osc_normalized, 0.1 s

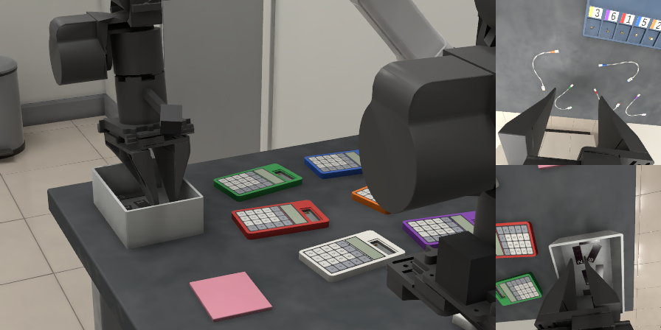R 505 -210 26, -2 15 -99, 100 10 -1, 19. L 400 292 112, -1 2 -100, -1 100 2, 75. Camera 744 605 434, -35 -85 -39, -93 38 1

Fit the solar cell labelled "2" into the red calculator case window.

[0.000, 0.000, 0.000, -0.007, -0.005, 0.004, 0.49, 0.000, 0.000, 0.000, 0.000, 0.000, 0.000, -1.00]
